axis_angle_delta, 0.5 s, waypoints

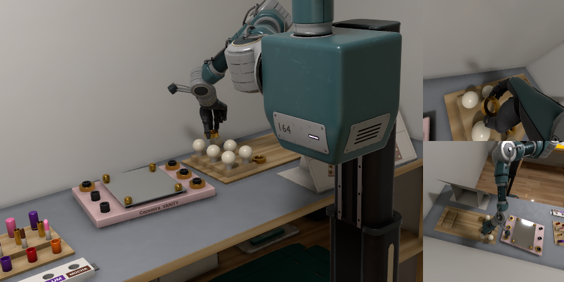R -202 -729 114, -1 -1 -100, -79 -62 1, 41, tips 15 17 124, 24 73 125, 6 74 125, -10 42 57, -22 41 52. Base. Camera 768 718 677, -53 -79 -32, -82 57 -7

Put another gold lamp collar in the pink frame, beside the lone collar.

position: 14.6 1.6 0.0; rotation: 0.03 -0.04 1.00 11.3; gripper: 2.6; thumb: 0.1 1.1 -0.2; index: 0.0 -0.6 -0.1; middle: 0.0 -0.5 -0.1; ring: -0.1 0.1 -0.1; little: 0.0 0.1 -0.1
base: 0.0 0.0 0.0
